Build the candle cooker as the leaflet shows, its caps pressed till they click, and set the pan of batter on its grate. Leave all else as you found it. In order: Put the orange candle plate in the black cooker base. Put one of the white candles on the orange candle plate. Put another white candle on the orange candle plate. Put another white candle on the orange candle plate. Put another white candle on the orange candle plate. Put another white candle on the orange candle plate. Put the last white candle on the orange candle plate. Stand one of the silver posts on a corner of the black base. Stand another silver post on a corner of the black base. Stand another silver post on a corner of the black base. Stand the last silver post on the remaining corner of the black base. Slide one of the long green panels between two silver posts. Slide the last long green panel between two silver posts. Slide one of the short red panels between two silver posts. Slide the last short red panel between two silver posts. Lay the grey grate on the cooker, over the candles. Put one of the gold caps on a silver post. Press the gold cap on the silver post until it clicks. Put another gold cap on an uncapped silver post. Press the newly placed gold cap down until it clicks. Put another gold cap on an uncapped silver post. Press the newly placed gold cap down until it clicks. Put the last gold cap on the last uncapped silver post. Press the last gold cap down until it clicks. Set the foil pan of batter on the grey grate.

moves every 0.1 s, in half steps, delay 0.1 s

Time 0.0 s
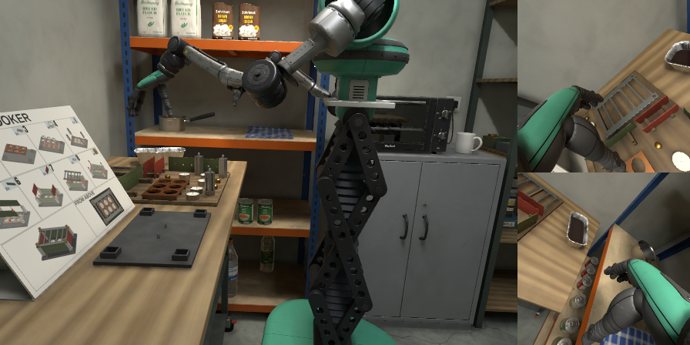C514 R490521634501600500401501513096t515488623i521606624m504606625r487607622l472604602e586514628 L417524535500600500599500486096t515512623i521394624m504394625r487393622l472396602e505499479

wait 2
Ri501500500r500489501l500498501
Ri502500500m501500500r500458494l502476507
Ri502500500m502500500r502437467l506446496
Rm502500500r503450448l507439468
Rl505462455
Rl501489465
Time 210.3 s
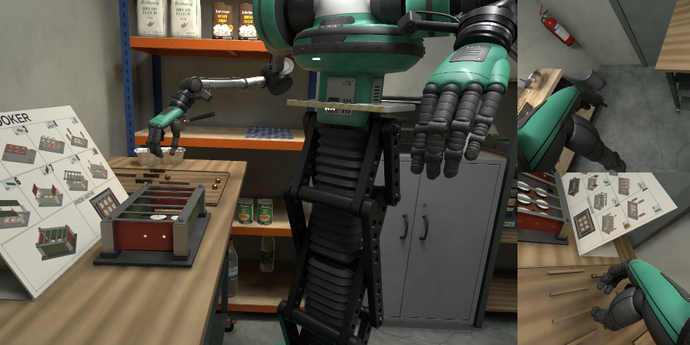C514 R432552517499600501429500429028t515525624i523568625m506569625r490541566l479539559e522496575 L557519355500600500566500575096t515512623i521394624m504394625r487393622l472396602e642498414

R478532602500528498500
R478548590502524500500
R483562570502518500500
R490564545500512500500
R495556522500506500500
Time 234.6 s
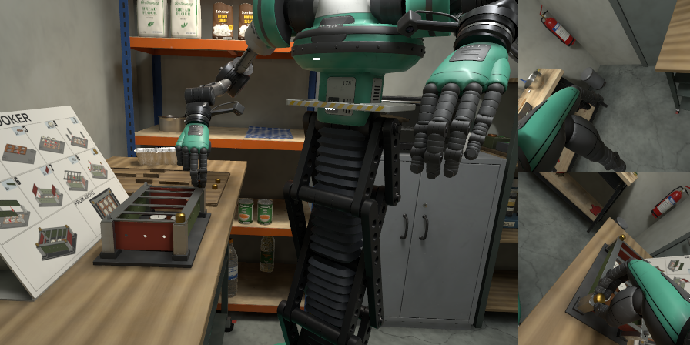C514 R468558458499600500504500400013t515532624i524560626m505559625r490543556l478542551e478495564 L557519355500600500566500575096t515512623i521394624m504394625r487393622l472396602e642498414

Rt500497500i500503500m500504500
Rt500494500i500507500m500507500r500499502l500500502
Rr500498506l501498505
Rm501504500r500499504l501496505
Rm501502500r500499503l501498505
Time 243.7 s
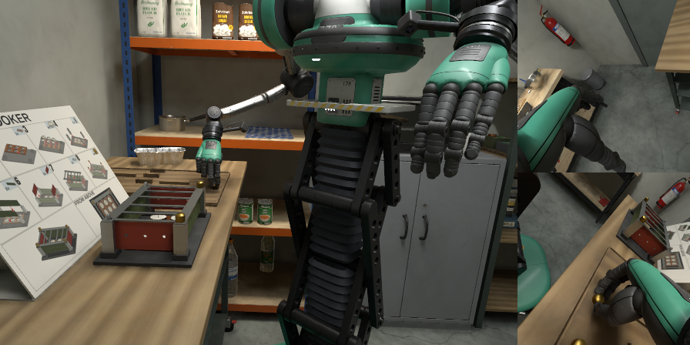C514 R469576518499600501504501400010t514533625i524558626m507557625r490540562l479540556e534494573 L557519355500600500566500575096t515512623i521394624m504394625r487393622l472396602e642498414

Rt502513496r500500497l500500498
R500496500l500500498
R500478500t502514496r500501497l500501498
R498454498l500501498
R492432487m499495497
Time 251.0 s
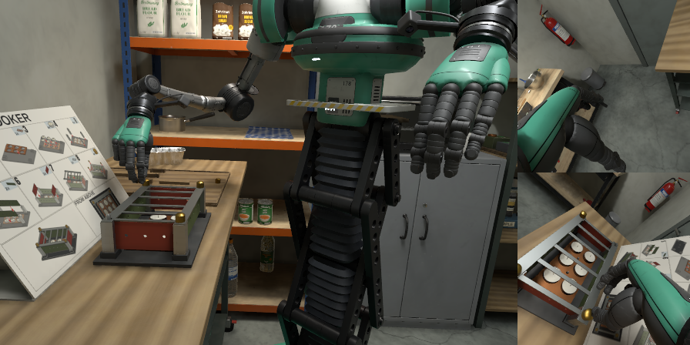C514 R435554451499600500503500400029t515525624i524569626m506568625r490540566l478539560e483513540 L557519355500600500566500575096t515512623i521394624m504394625r487393622l472396602e642498414

hold
hold
R500506500
R500512500502500500500
R500516502
R500520502
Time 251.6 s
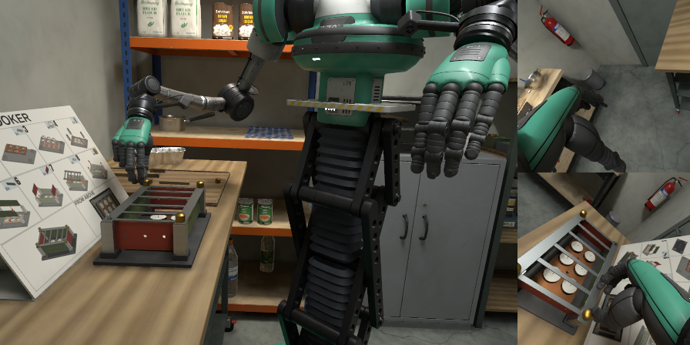C514 R435555451499600501503501400028t515526624i524569626m506568625r490540566l478539560e483513539 L557519355500600500566500575096t515512623i521394624m504394625r487393622l472396602e642498414

R500524502
R500526500
R500528502
R500530502
hold
Rt501499501
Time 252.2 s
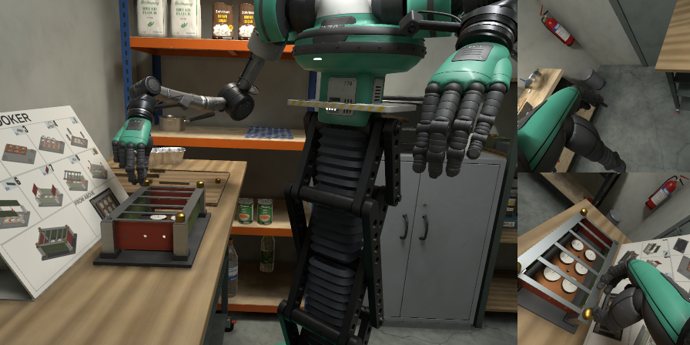C514 R434555451498600502502502400028t515526624i524569626m506568625r490540566l478539560e482513539 L558519356500600500566500575096t515512623i521394624m504394625r487393622l472396602e642498414

R500532502
Rt501499502
Rt500499502
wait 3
R502482512
R514464532
R523466557t500499500 L496498499
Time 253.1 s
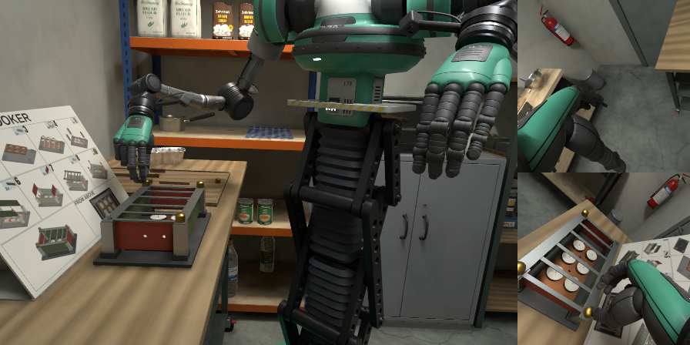C514 R435551454499600502503502400029t515525625i524569626m506568625r490540566l478539560e483512542 L557519355500600500566500575096t515512623i521394624m504394625r487393622l472396602e642498414

R537484586t500500499
R545490599498498500500
R547496603e575480574
R545500603
R541502602500500498500
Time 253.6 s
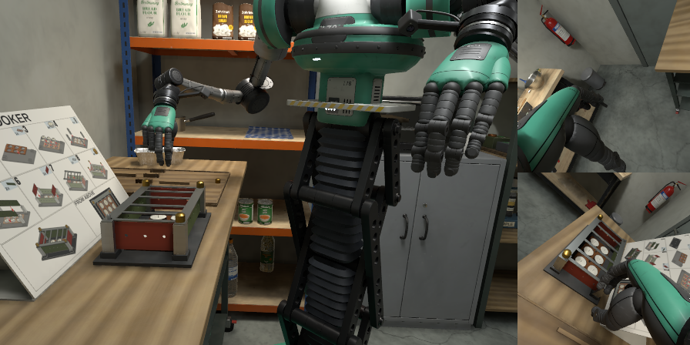C514 R446549479499600500503500400029t515525624i524569626m506568625r490540566l478539560e500507563 L557518355500600500566500575096t515512623i521394624m504394625r487393622l472396602e642498414

R541502602
R543500603
R545500603
R545504603e592462522
R543508603e595480496
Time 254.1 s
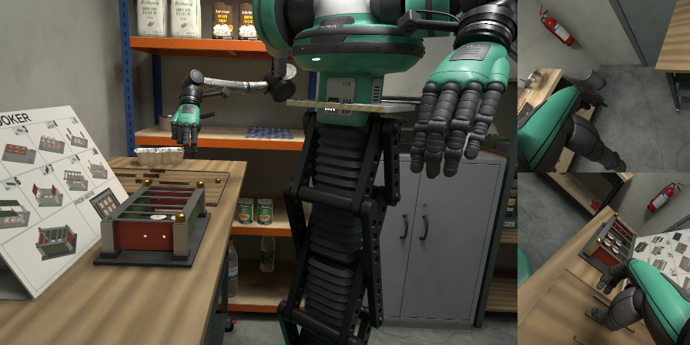C514 R457549507499600500503500400029t515525624i524569626m506568625r490540566l478539560e524497574 L557518355500600500566500575096t515512623i521394624m504394625r487393622l472396602e642498414

R541516600500498498500e588482489
R542530596
R538542592
R530558577500500498500
R523570555
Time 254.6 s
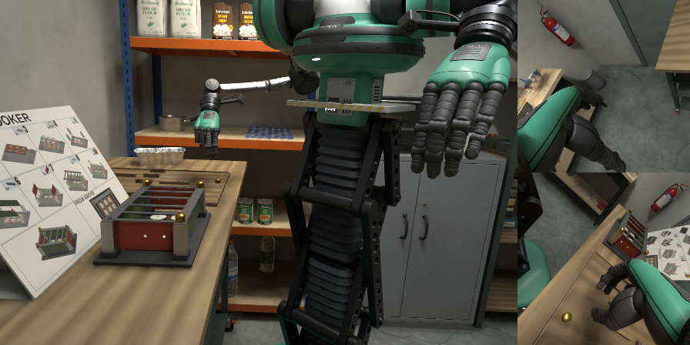C514 R468558532500600500504500400029t515525624i524569626m506568625r490540566l478539560e542491573 L557518355500600500566500575096t515512623i521394624m504394625r487393622l472396602e642498414

R514568530500500500500
R504552513
R502530502
hold
hold
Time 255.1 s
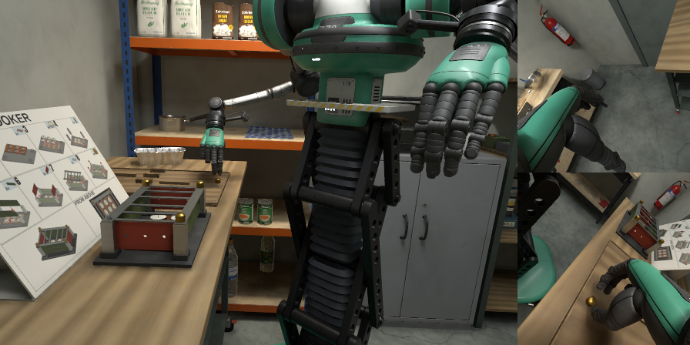C514 R470569537500600500504500400029t515525624i524569626m506568625r490540566l478539560e542493571 L557519355500600500566500575096t515512623i521394624m504394625r487393622l472396602e642498414

R500498500
R500502500
R498514498
R499526496502502500500
R499530496
R498528498
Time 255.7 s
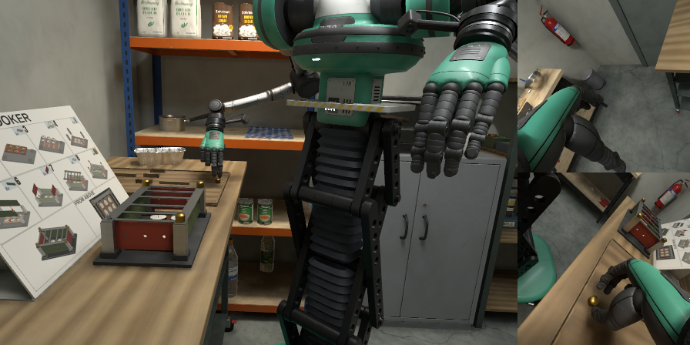C514 R470573536500600501503501400029t515525624i524569626m506568625r490540566l478539560e541495570 L557518355500600500566500575096t515512623i521394624m504394625r487393622l472396602e642498414

R500518500
hold
hold
Rt500503500i500496500m500498500
Rt500505500i500493500m500495500
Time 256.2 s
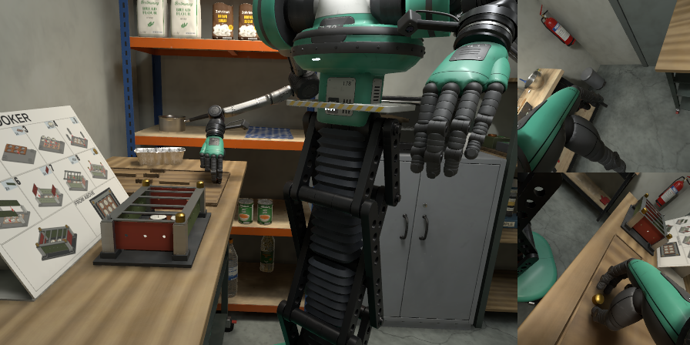C514 R470576536500600501503501400028t515525624i524568626m506568625r490540566l478539560e541496569 L557518355500600500566500575096t515512623i521394624m504394625r487393622l472396602e642498414

Rt500505500
Rt500505500i500493499m500495500
Rt500504500i500493499m500495500
Rt500504500i500494500m500495500
Rt500499500i499500500m500495500
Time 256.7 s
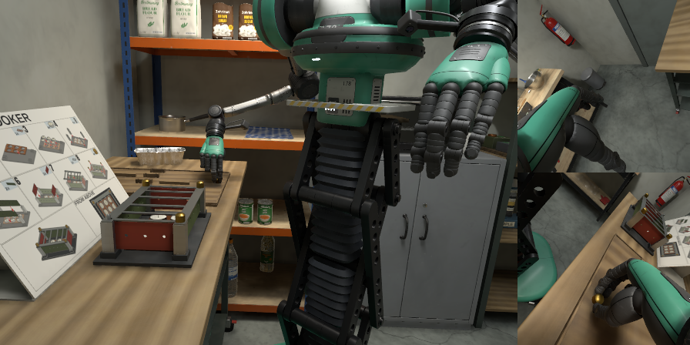C514 R470576536500600501503501400013t515531625i524559626m506560625r490540566l478539560e541496569 L557519355500600500566500575096t515512623i521394624m504394625r487393622l472396602e642498414

Rm500495500
Rt500500499m500495500
Rt500507498i500496499m500499499l501500499
Rt501513497i500493498m500498498r500500497l501501498
Rt501511498i500495499m500499499l501500497
